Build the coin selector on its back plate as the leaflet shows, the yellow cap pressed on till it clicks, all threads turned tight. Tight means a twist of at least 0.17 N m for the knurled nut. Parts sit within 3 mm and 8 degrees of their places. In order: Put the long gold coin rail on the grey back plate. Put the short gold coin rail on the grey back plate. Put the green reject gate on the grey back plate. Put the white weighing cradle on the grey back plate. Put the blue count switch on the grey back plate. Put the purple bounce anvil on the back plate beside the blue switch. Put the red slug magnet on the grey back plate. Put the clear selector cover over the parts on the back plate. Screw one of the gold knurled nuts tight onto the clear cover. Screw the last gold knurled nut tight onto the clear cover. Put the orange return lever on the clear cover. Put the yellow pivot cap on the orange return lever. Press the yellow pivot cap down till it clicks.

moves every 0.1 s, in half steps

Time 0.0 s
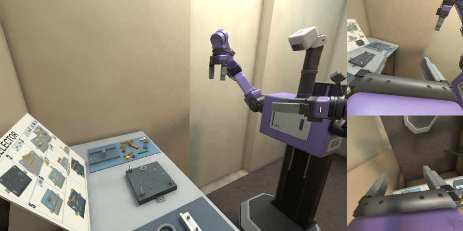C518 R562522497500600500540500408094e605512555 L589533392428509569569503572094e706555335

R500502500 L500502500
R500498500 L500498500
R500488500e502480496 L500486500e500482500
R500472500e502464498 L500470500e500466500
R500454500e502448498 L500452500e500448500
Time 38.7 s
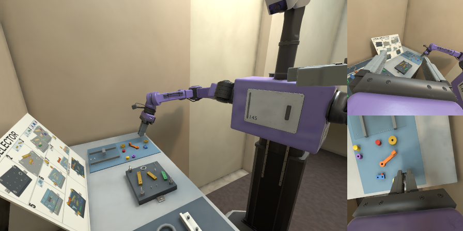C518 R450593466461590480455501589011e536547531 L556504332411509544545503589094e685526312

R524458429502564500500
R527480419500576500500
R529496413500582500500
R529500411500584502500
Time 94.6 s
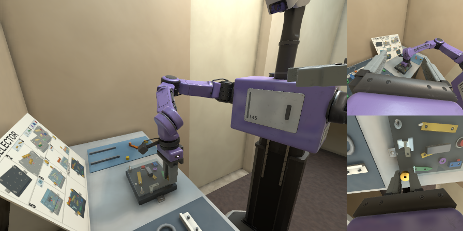C518 R495596373500600500456500590024e495524455 L556504332411509544545503589094e685526312

R502502500500634500500
R502502498500634500500
R502502498500634500500e510464490
R502502498500634500500
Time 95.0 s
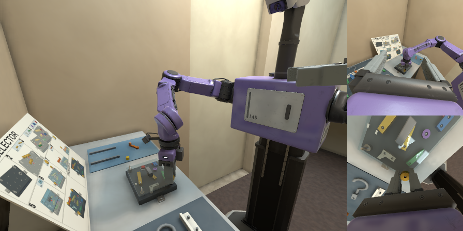C518 R495596374500600500532500595024e496519454 L556504332411509544545503589094e685526312

R502502496500632500500
R500502496500632500500e514464486
R500502496500634500500
R500502496500634500500
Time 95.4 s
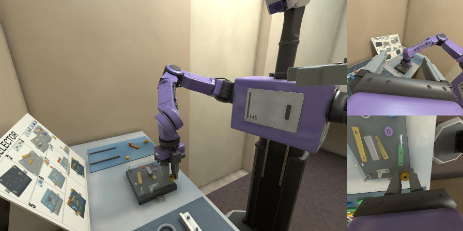C518 R496596374500600500589500545024e498513452 L556504332411509544545503589094e685526312

R500502494500634500500e519460481
R498502494500634500500
R498502494500634500500e521462479
R498502494500634500500
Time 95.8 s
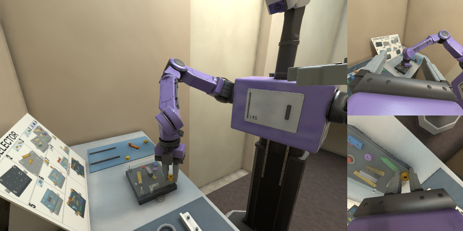C518 R496596374500600500595500468024e502506449 L556504332411509544545503589094e685526312

R496502494500634500500e527460477
R496502494500634502500
R494502494500634502500e533460473
R494502496500634502500
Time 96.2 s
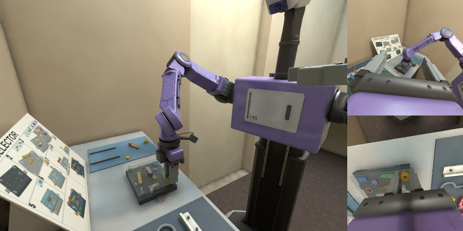C518 R496596374501600500545500411024e507499445 L556504332411509544545503589094e685526312

R494502496500634502500e537460471
R494502498500626502500
R492502498502614502500
R492502500502586502500 L496504500
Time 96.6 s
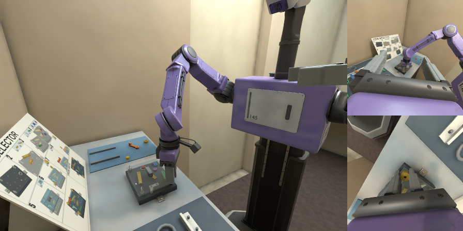C518 R496596373501600500472500404024e513493440 L556504332411509544544503590094e685526312

R492502500502552502500e518486487
hold
hold
hold
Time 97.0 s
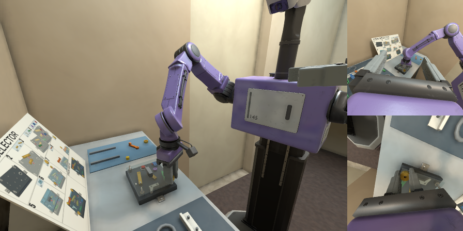C518 R496596373501600500451500413024e515492438 L556504332411509544544503590094e685526312

hold
R494502500500498502510
R494502500500498502508
hold
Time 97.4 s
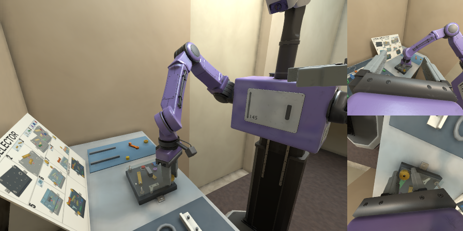C518 R495596373500600500451500413032e515492438 L556505332411509544545503589094e685526312

L502502500
R502502500500482500500
R502502500500454500500
R500502500500420500500
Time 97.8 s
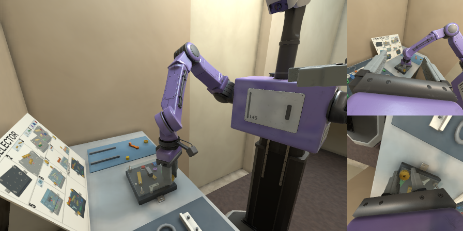C518 R496596373500600500459500409032e514492439 L556504332411509544545503589094e685526312

R500502500500392500500e467528529
R500502500500374500500
R500502500500368500500e459540535
R500502500500366500500
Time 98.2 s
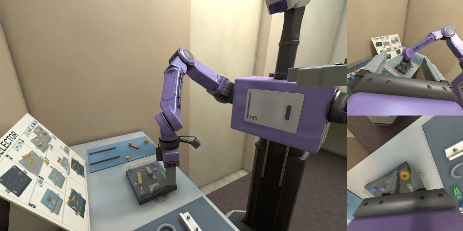C518 R496596373500600500526500403032e508498443 L556505332411509544545503589094e685526312

R500502500500366500500
R500502500500366500500e469540527
R500502500500366500500
R500504500500368500500
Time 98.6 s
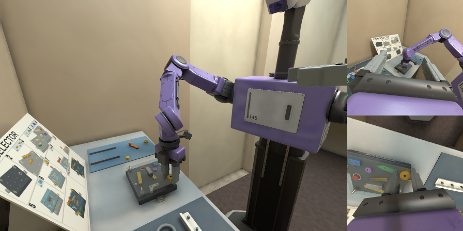C518 R496596373500600500581500442032e503505448 L556504332411509544545503589094e685526312

R498504500500368500500e479538521
R500502500500366500500
R500502500500366500500e481542521
R500502500500366500500
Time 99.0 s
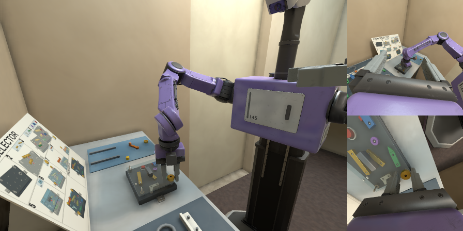C518 R496596373500600500597500526032e499511451 L556505332411509544545503589094e685526312

R500504502500366500500
R500502500500366500500e486534514
R500502500500366500500
R500502500500366500500
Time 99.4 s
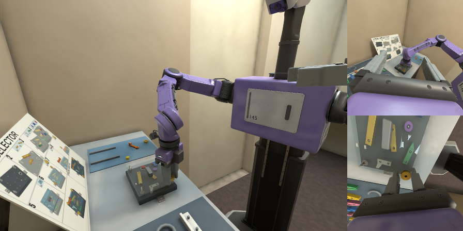C518 R496596373500600500550500587032e497518453 L556504332411509544545503589094e685526312

R500502500500366500500e490536512
R500502500500366498500
R500502500500366500500
R500502500500366500500e494530508
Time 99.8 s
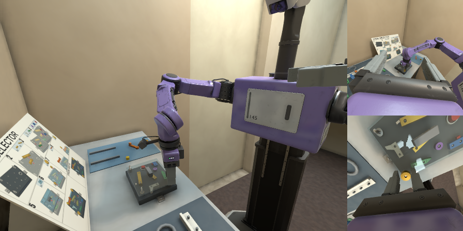C518 R495596373500600500474500597032e495524455 L556505332411509544545503589094e685526312

R500502500498366500500
R500502500500374500500
R500502500500386498500
R500502500500414500500e498516502
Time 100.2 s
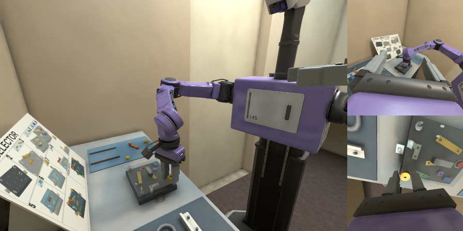C518 R495596373500600500415500553032e494528456 L556504332411509544545503589094e685526312

R500504500500450500500
hold
hold
hold
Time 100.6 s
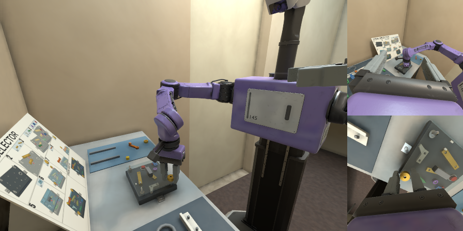C518 R495596373500600500406500533032e494530456 L556504332411509544545503589094e685526312

R502502500500500500468
hold
hold
hold
R500502500500506500500
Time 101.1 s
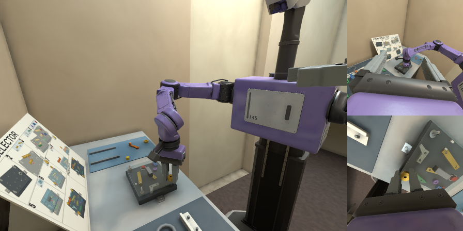C518 R496596373500600500406500533023e494530456 L556504332411509544545503589094e685526312

R500502500500530500500
R500502500500562500500e502484498
R500502500500596500500
R500502500500618500500e504472496
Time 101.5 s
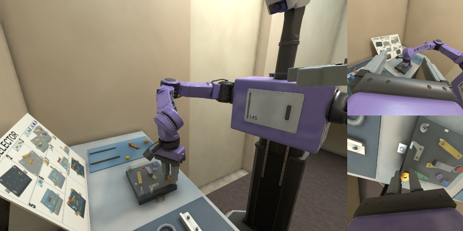C518 R495596373500600500419500559023e494528456 L556505332411509544545503589094e685526312

R500502500500628500500
R500502500500632500500e506468496
R502502500500634500500
R502502500500634500500e506472494
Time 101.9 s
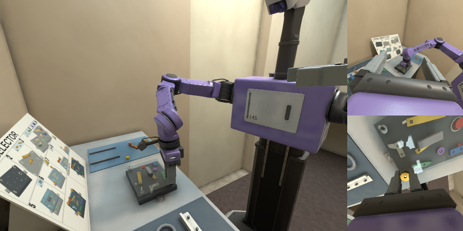C518 R495596374500600500482500598023e495523455 L556505332411509544545503589094e685526312

R502502498500634500500
R502502498500634500500
R502502496500634500500e512462488
R502502496502634500500
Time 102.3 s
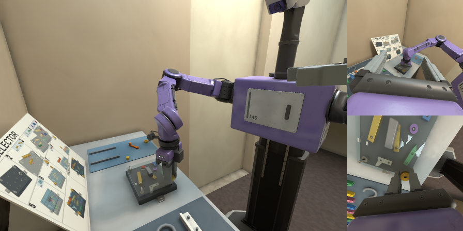C518 R495596374500600500557500582023e497517454 L556504332411509544545503589094e685526312

R502502496502634500500e514464488
R500502496500634500500
R500502494500634500500
R500502494500632500500e519460483
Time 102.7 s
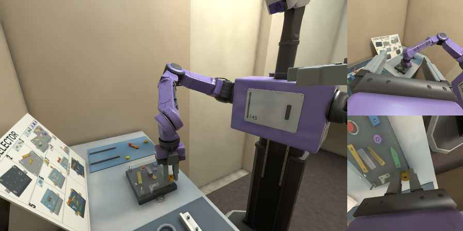C518 R496596374501600500598499518023e499511451 L556504332411509544545503589094e685526312

R498502494500634502500
R498502494500634502500e521462481
R496502494500634502500
R496502494500634502500
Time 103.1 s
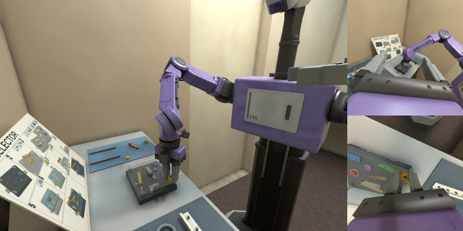C518 R496596374501600500583500444023e503504448 L556504332411509544545503589094e685526312

R496502494500634502500e531458475
R494502496500634502500
R494502496500634502500
R494502498500632502500e539460471 L496502498
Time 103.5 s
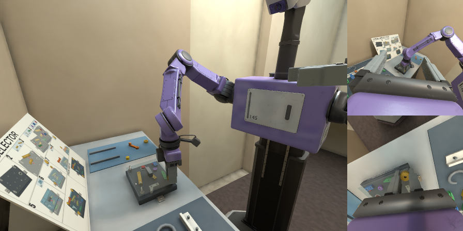C518 R496596374501600500519500402023e508498443 L556504332411509544544503590094e685526312

R494502498500620502500
R492502498502602502500
R492502500502568502500
hold
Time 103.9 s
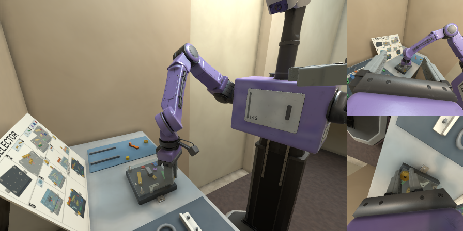C518 R496596373501600500458500409023e514493439 L556504332411509544544503590094e685526312

hold
R494502500500502502500
hold
hold
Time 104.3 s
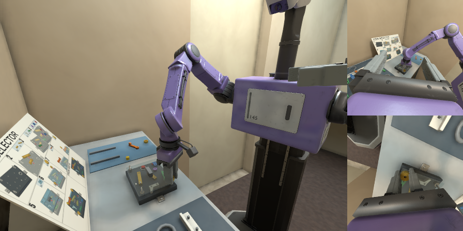C518 R496596373501600500453500412023e515492438 L556504332411509544544503590094e685526312

R494502500500498502510
R494502500500498502508
hold
hold
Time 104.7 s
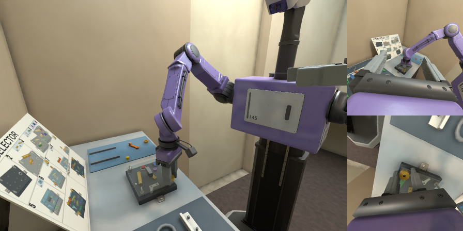C518 R495596373500600500453500412031e515492438 L556504332411509544545503589094e685526312

R502502500500494500500 L502502500
R502502500500468500500e486508512
R500502500500438500500
R498502500500404500500
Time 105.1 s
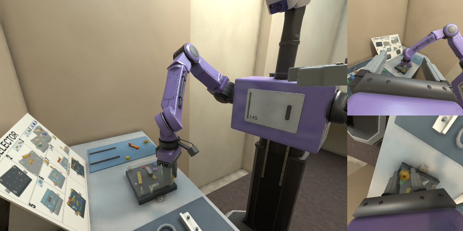C518 R496596373500600500467500406031e513493439 L556504332411509544545503589094e685526312

R500502500500384500500e463532533
R500502500500372498500
R500502500500368498500
R498502500500366500500e467538531
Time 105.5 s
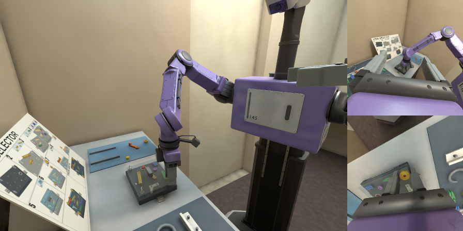C518 R496596373501600500536500407031e507499444 L556504332411509544545503589094e685526312

R500502500500366500500
R500502500500366500500
R500502500500368500500e475538525
R500502500500368500500
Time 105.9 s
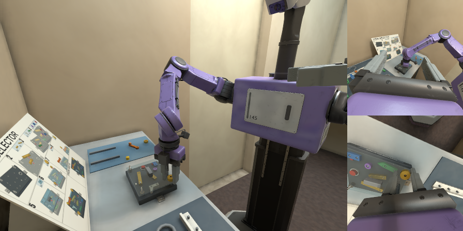C518 R495596373500600500591500460031e502506448 L556504332411509544545503589094e685526312

R500504500500366500500
R500504500500366498500e481538519
R500502500500366498500
R500502500500368498500e483542519
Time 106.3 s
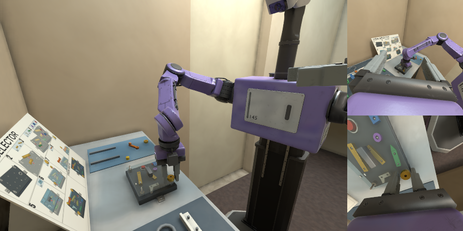C518 R496596373501600500593499536031e498513451 L556504332411509544544503590094e685526312

R500502500498366500500
R500504500498366500500
R500502500498366500500e490532512
R500502500500368500500
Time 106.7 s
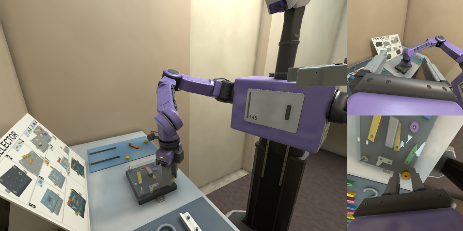C518 R495596373500600500541500591031e496519454 L556504332411509544545503589094e685526312

R500502500500368500500
R500502500500366500500e492532510
R500502500500366500500
R500502500498366500500
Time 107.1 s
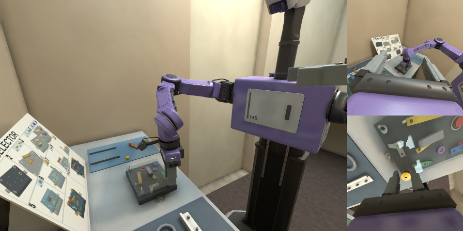C518 R495596373500600500464500593031e495525455 L556504332411509544545503589094e685526312

R500502500498370500500e496526506
R502502500500380500500
R502502500500398500500
R500502500500432500500e498514502
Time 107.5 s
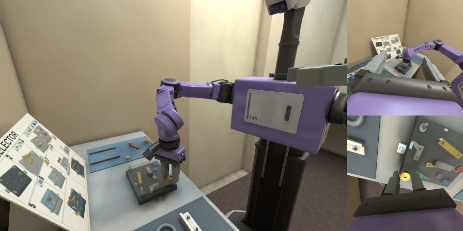C518 R496596373500600500412500547031e494529456 L556504332411509544545503589094e685526312

hold
hold
R500504502500498500500
R500502500
hold
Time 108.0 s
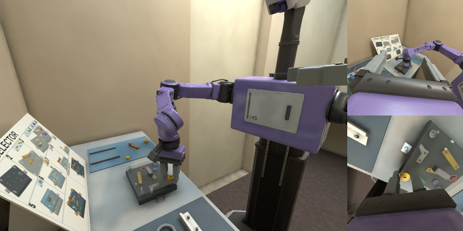C518 R495596373500600500406500533031e494530456 L556504332411509544545503589094e685526312

R500502500500500500469
hold
hold
hold
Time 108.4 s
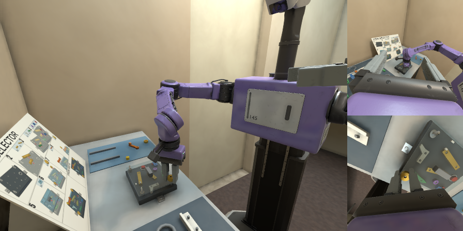C518 R496596373500600500406500533023e494530456 L556504332411509544544503589094e685526312

R500502500500506500500
R500502500500532500500
R500502500500564500500
R500502500500596500500e502480498
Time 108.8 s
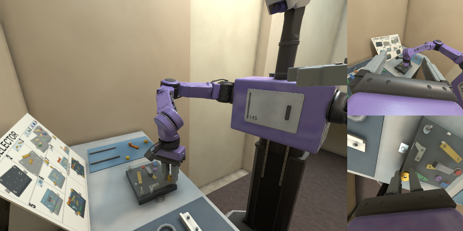C518 R495596373500600500415500553023e494529456 L556504332411509544545503589094e685526312

R500502500500618500500
R500502500500630500500
R500502500500634500500e506466494
R502502500500636500500
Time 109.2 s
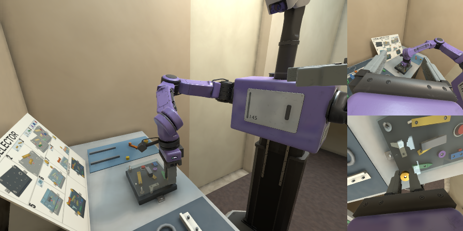C518 R495596373500600500474500596023e495524455 L556504332411509544545503589094e685526312

R502502498500636500500e508466490
R502502498502636500500
R502502498502634500500e510466490
R502502498502634500500
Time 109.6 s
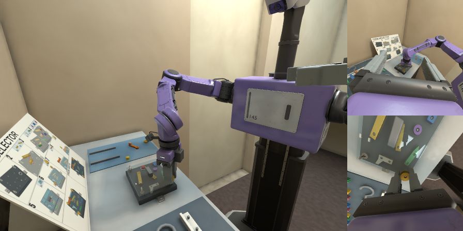C518 R495596374500600500550500587023e496519454 L556504332411509544545503589094e685526312

R502502496500636500500e512466490
R500502496500636500500
R500502496500636500500e516462486
R500502494500636500500
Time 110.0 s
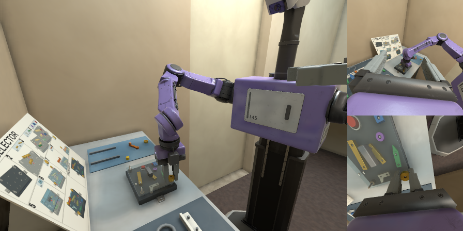C518 R496596374500600500597500525023e498513452 L556504332411509544545503589094e685526312

R498502494500636500500e517462483
R498502494500636500500
R498502494500634502500e521460481
R496502494500636502500
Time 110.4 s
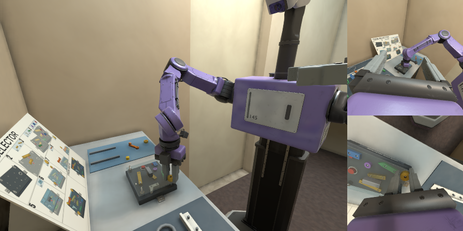C518 R496596374501600500586500449023e502506449 L556504332411509544545503589094e685526312

R496502494500636502500
R496502494500636502500e531458475
R494502496500636502500
R496502496500636502500
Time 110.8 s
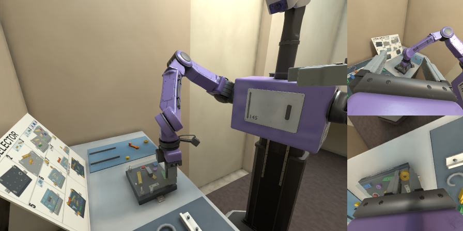C518 R496596373501600500524500403024e506500444 L556504332411509544544503590094e685526312

R496502500500632502500e539460471 L498502500
R500502500500608502500
R502502498500578500500
R502502498500550500500
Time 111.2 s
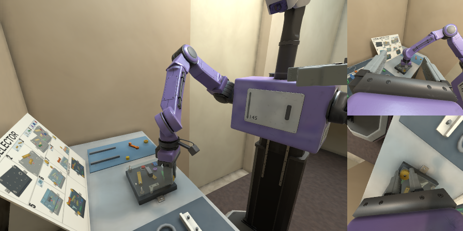C518 R495596374500600500465500406024e512494440 L556504332411509544544503590094e685526312

R500502498500532500500
R500502496500520500500
R500502496500512500500
hold
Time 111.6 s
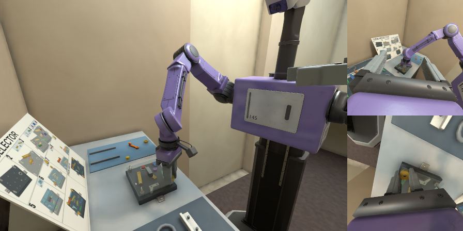C518 R495596374500600500454500411024e514493439 L556504332411509544545503589094e685526312

hold
hold
R500502496500512500500
R500502496500522500500
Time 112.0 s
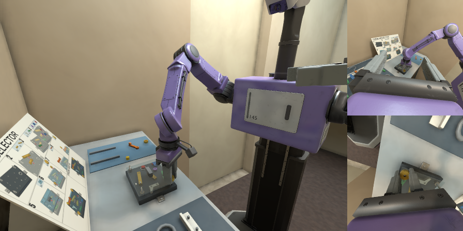C518 R495596374500600500451501413024e514493438 L556504332411509544545503589094e685526312

R500502496500524500500
R500502496498518500500
R500502496498510500500
hold
